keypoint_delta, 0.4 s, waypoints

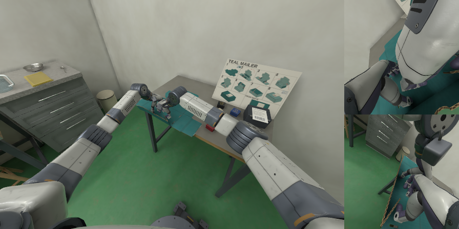R -55 502 524, 0 100 1, -70 0 72, 30, tips 15 16 107, 16 79 107, 6 44 75, -9 40 66, -21 39 60. L -97 525 617, 1 100 1, -67 1 -74, 78, tips 15 1 124, 22 -90 125, 4 -93 125, -13 -92 122, -28 -93 108. Base. Head 6 44. Camera 1341, 0 69 73, 100 0 0

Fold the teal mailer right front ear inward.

R531493502507500498495501497t501499500i500500500m500500500r499500500l500500500 L497524500510498510489501487t500495501i499499500m500500501r500500500l500500501 B500500500 E500500
